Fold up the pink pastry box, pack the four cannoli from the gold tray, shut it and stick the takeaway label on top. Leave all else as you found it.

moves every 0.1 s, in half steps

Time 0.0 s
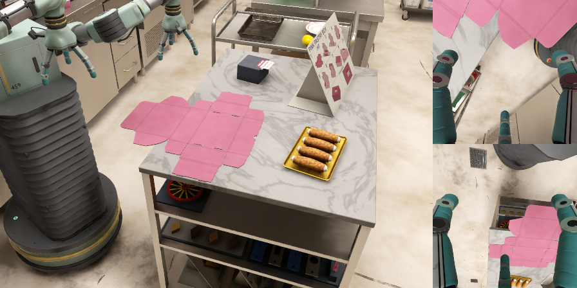C539 R383642522500600500566500575142t500418647i571541647m429541647e332602477 L459663606500600500434500425142t500582647i571459647m429459647e412618556

R496498499t500501500i499500500m501500500 L496496499t500499500i499501500m501500500
R491510480499488498500t500509500i492496500m508496500 Lt500491500i492505500m508505500
R482530451498466492500t500512500i490494500m510494500 Lt500488500i490506500m510506500
R475548422496448489500t500511500i491494500m509494500 Lt500489500i490505500m510506500
R470556411496440489500t500508499i491495499m509495499 L497496499t500492500i491505500m509505500
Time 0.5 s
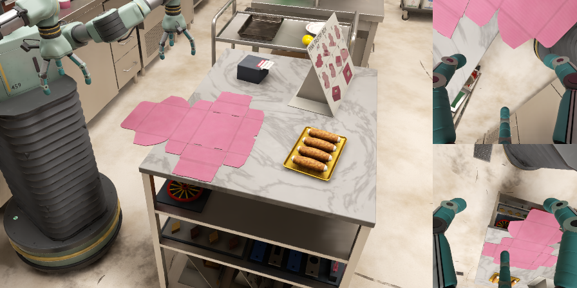C539 R380648513504600499548499588123t500431647i560535647m440535647e328605471 L459663606500600500434500425123t500570647i560465647m440465647e412617556

R469556409496440489500t500506500i491495500m509495500 Lt500494500i490505500m510506500
R471556410496440489500t500505500i491495500m509495500 Lt500495500i490506500m510506500
R471556410496440489500t500506500i490494500m510494500 Lt500495500i491506500m510505500
R471556410494440489500t500507500i490494500m510494500 Lt500493500i490506500m510506500
R471556410494440487500t500508500i490494500m510494500 Lt500492500i490506500m510506500
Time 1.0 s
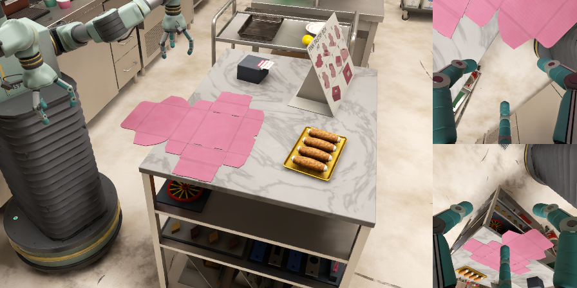C539 R375661493513599500504499600095t500440647i546527647m454527647e312616454 L459663606500600500434500425095t500560647i546474647m454474647e412617556

R471556410494438487500t500508500i490494500m510494500 Lt500492500i490506500m510506500
R471556410496438489500t500508500i490494500m510494500 Lt500492500i490506500m510506500
R471556410496438489500t500508500i490494500m510494500 Lt500492500i489506500m510506500
R471556410496440489500t500508500i489494500m511494500 Lt500491500i489506500m511506500
R471556410496440487500t500511500i489494500m511494500 Lt500489500i489506500m511506500
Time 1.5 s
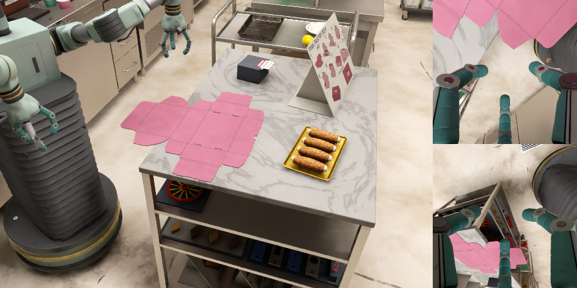C539 R369674473521598506458504590064t500453647i531518647m469518647e294628444 L459663606500600500434500425064t500547647i531482647m469482647e412617556

R473556410494440487500t500512500i489494500m511494500 Lt500488500i489506500m511506500
R473556410494440487500t500512500i490494500m510494500 Lt500488500i490505500m509505500
R473556410494438489500t500512500i495497500m505497500 Lt500487500i495503500m505503500
R473556410496438489500t500513500i496498500m504498500 Lt500487500i496502500m504502500
R473556410496438487500t500506500i498499499m502499499 Lt500498499i497502499m503502499
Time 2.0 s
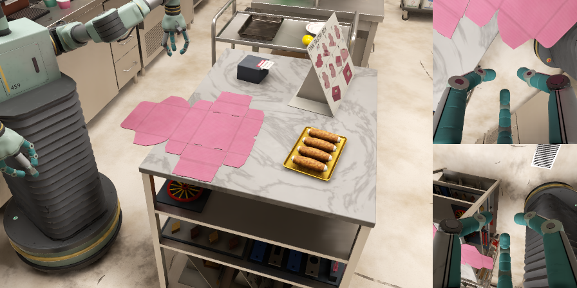C539 R363687453525596514422512561035t500472647i521512647m479512647e279638440 L459663606500600500434500425035t500528647i521488647m479488647e412617556

R473556410496440487500t500505498i490494496m510494496 Lt500494498i490506496m510506496
R479542429494452489500t500504500i499499500m501499500 Lt500495500i500501500m501500500
R487522460496472495500t500506498i494496498m506496498 Lt500493499i495503498m505503498
R494506489t500511496i490494495m510494495 Lt500490497i491505496m509505496
Rt500501500i501500500m499500500 Lt500499500i501499500m499500500
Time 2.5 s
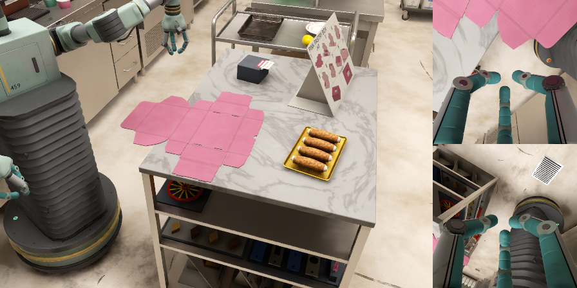C539 R360695442526595519409517539014t500481644i511506643m489506643e274643439 L459663606500600500434500425015t500519644i512493643m488493643e412617556

Rt500498502i506504502m494504502 Lt500502501i506496502m494497502
hold
Lt500502501i505497502
hold
R499494504 L497498503
hold
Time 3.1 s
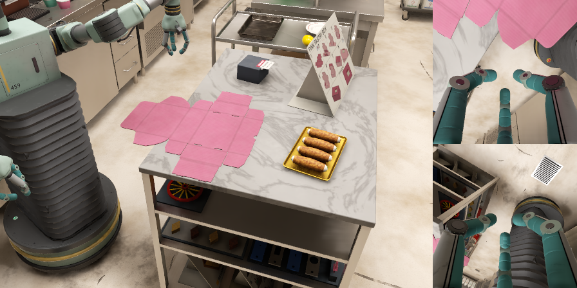C539 R360695442526595519409517539029t500477647i519511646m481511646e274643439 L459663606500600500434500425030t500523646i519489647m480489646e412617556

R499494504
hold
hold
L551470509522506483500
L604444511542514468500
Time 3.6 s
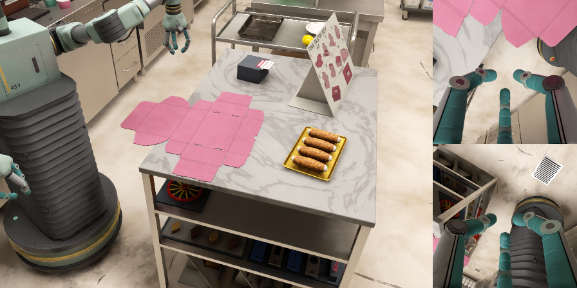C539 R360694442526595519409517539029t500477647i519511646m481511646e274643439 L463660607505600507433508426030t500523647i520489647m480489646e412618556

L642426499557520456500
L646426478559524456500
L645428454559528456500
L640432432560532458500
L631440410558536458500
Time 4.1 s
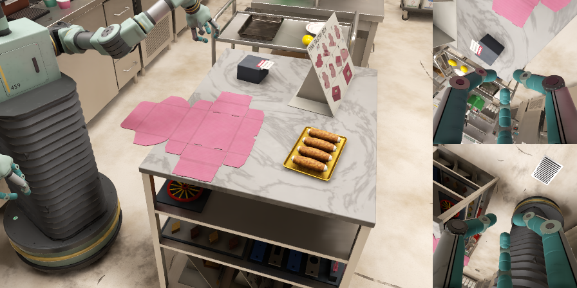C539 R360694442526595519409517539029t500477647i519511646m481511646e274643439 L496644599540581543432558456030t500523646i520489647m480489646e415630554

R499496503 L621450392556538459500
L610464372554542460500
L602476358555544461500
L589490346554548464500
L577502339552550465500
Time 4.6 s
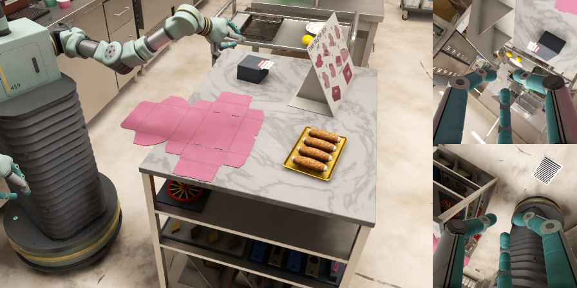C539 R360694442526595519409517539029t500477647i519511646m481511646e274643439 L520636569574544551446584506030t500523646i520488647m480489646e416644552

L564516333550552467500
L552526328548554468500
L540534328547558468500
L526538330545560469500
L511538331545562469500
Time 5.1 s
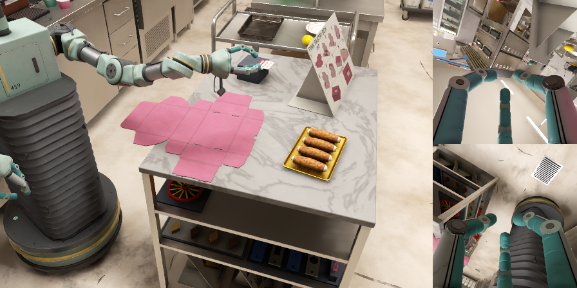C539 R360694442526595519409517539029t500477647i519511646m481511646e274643439 L531642530597508524480582553030t500523646i520489647m480489646e416657551

L498536329545564469500
L485530335543564470500
L473524343541564470500
L459516353537564471500
L447510360537564471500
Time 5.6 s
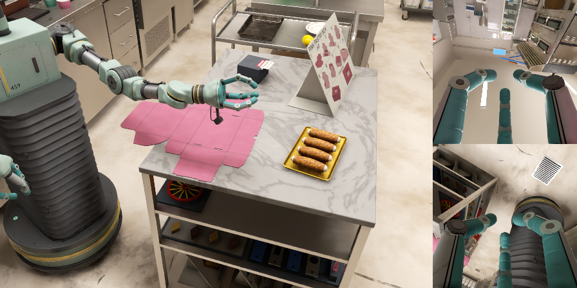C539 R360694442526595519409517539029t500477647i519511646m481511646e274643439 L526647493596485476527561574030t500523646i520489647m480489646e415665552

L432504364536564474500
L422498374536562474500
L430494405527550481500
L448492441519534486500
L460490467512524490500e507502510
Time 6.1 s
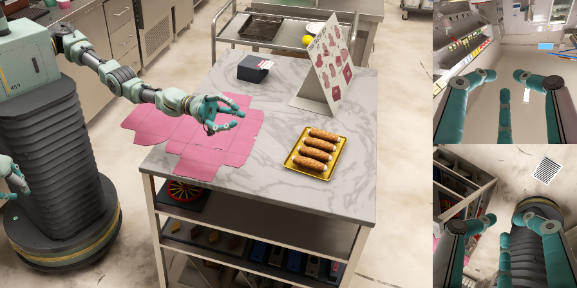C539 R360694442526595519410517539029t500477647i519511646m481511646e274643439 L513648468578481440562539568030t500523646i520488647m480489646e415666551

L462492474510520493500e513504515
L463494476510518493500
L462496474510518493500
L465494476510518493500
L462494474512518492500
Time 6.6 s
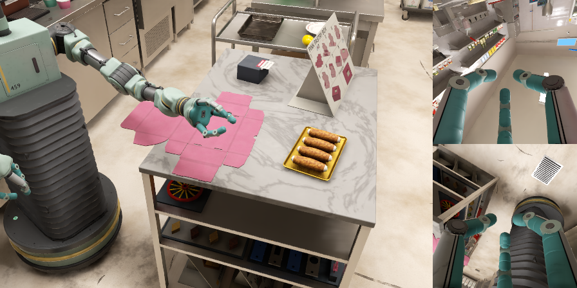C539 R360694442526595519409517539029t500477647i519511646m481511646e274643439 L505647460568481429573529562030t500523646i520488647m480489646e417666554

L458494474512520492500
L448498468515524493500
L445498467517524493500
L443500468518524490500
L438500463519528488500
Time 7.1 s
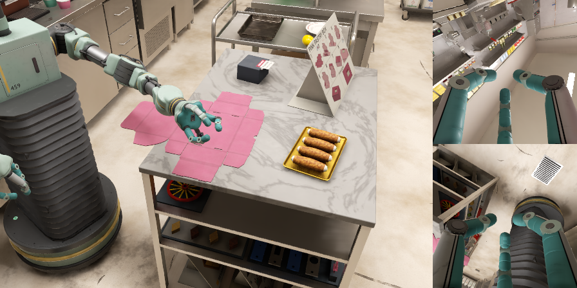C539 R360694442526595519409517539029t500477647i519511646m481511646e274643439 L495648451553486417584517551030t500523646i520489647m480489646e421661557

L419504457525536486500
L399506448531542484500
L379516448536548482500
L365524453542552480500e495458491
L358532463547552477500e495456491
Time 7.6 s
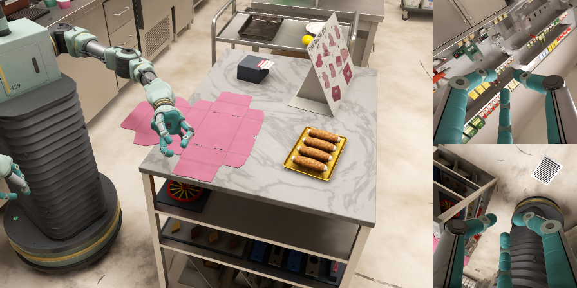C539 R360694442526595519410517539029t500477647i519511646m481511646e274643439 L470652439521504402598495521030t500523646i520488647m480489646e422652558

L355542475551552475500e491454486
L355548492555552476500e490448488
L358556508557552475500e486446488
L369562525559548475500
L382566540559544475500
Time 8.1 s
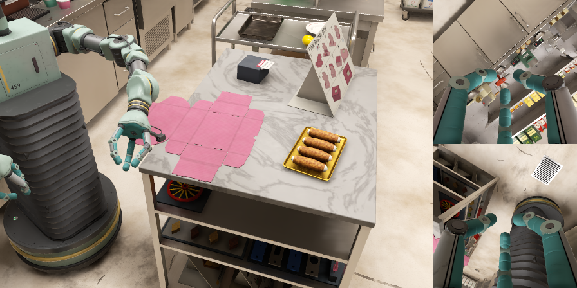C539 R360694442526595519409517539029t500477647i519511646m481511646e274643439 L439666438489544411594476477030t500523646i520488647m480489646e421640558

L394566557562540476500
L402570575565540475500
L417570594569536472500
L431566606569532472500
L447558618569528472500
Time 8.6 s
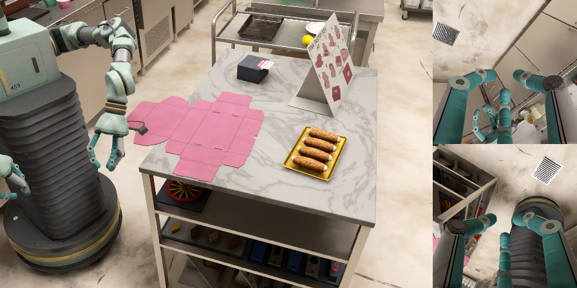C539 R360694442526595519409517539029t500477647i519511646m481511646e274643439 L420683457483583448578479441030t500523646i520488647m480489646e417626558

L460550626569524472500
L475536605555518476500
L487518563533510485500
hold
L498500507
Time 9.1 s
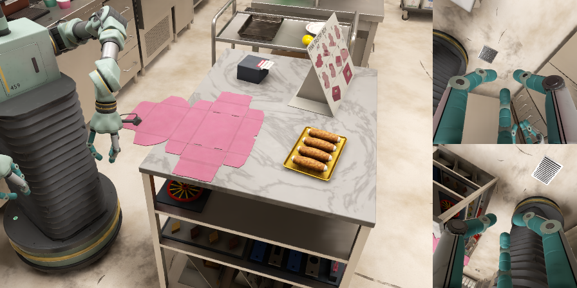C539 R360694442526595519410517539029t500477647i519511646m481511646e274643439 L416689474491597476570489429030t500523646i520488647m480489646e412616557

hold
hold
B501499502
B502495507
B504489514
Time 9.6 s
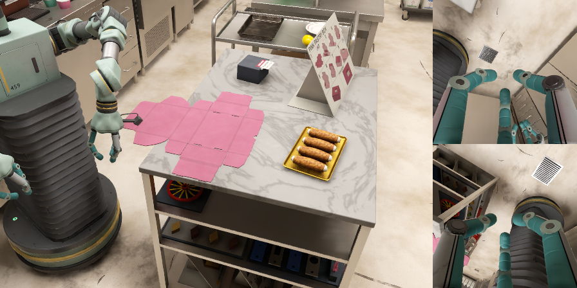C539 R361694442526595519409517538029t500477647i519511646m481511646e275643438 L417689474491597476571489430030t500523646i520488647m480489646e411616557

B507484522
B509479530
B512474537
B514469544
L499496503 B516464550
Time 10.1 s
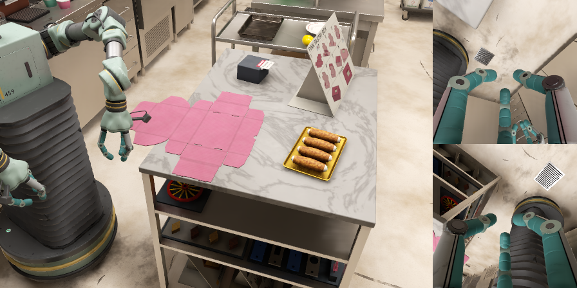C539 R374694436523595522405517526029t500477647i519511646m481511646e288643424 L425689476494597475579489440030t500523646i520488647m480489646e410616557

B518460556
B520456561
B522453567
B524450572
B526447576
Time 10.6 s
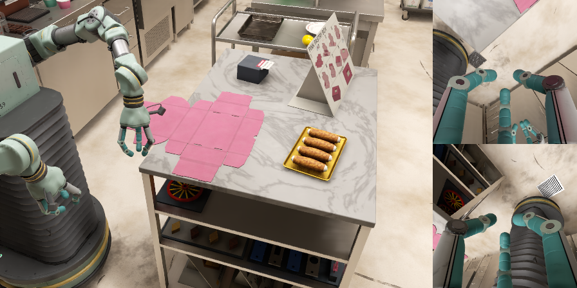C539 R400694431517595527402517502029t500477647i519511646m481511646e318643399 L440689481500597474591489460030t500523646i520488647m480489646e406616556

B527444579
B528442581
B528438582
B529437585
B531437588
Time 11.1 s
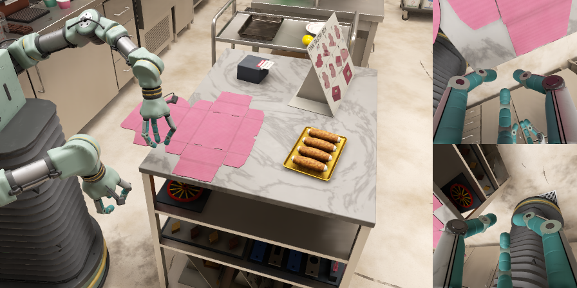C539 R433694431509595531405518473029t500477647i519512646m481512646e364644378 L456689491508597476599489489030t500523646i520488647m480489646e402619550

B531439589
B531441589
B531443588
B530443585
B532443585
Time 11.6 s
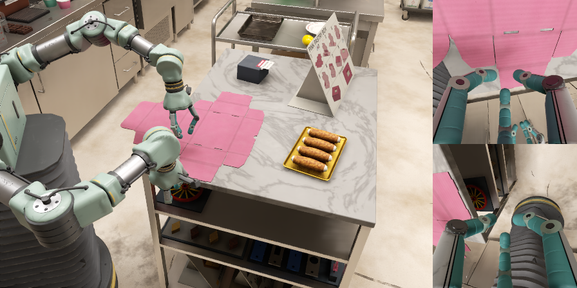C539 R469696446497595532419516444029t500477647i519512646m481512646e417644371 L472692511514597479597491521030t500523646i520489647m480489646e398617549

B529445579
B525447575
B523450571
B522453567
B520457562
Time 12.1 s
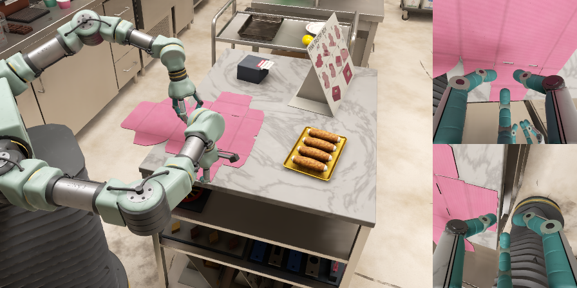C539 R490695464490595531436517425029t500477647i519512646m481512646e463643380 L477690527520597484589490545030t500523646i520488647m480489646e396616548

B518461556
B518463550
B515468544
B510474537
B508480529
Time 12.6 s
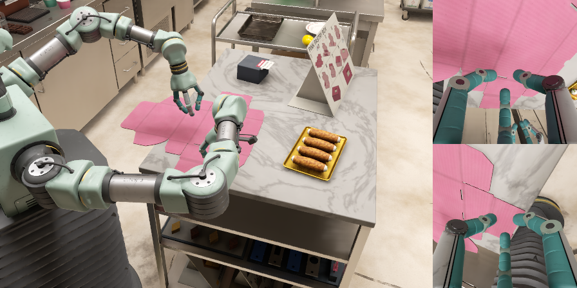C539 R501693478485595529449518416029t500477647i519512646m481512646e490642391 L477688538523597487580489559030t500523646i520488647m480489646e391614547

B506485522
L497504497 B504490515
B502494508
hold
hold
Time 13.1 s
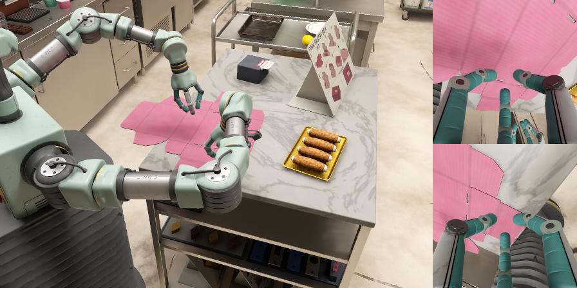C539 R504694481484595528452517414029t500477647i519512646m481512646e497642395 L478689540523597488578489562030t500523646i520488647m480489646e391614546

L494502500
hold
hold
hold
hold
R489530491500498500500 L494544489
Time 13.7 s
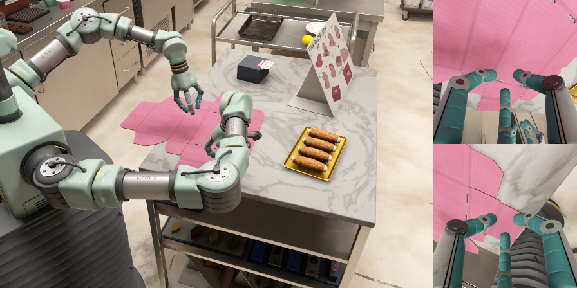C539 R504694481484595528452517414029t500477647i519512646m481512646e497642395 L478689540523597488578489562030t500523646i520488647m480489646e392614546

R482560485498494501500 L495586483
R480576483499494503500 L496610480
R482568491499494503500 L496596489499498498500
R484550497 L494572494
R485536500500496500500 L493550498
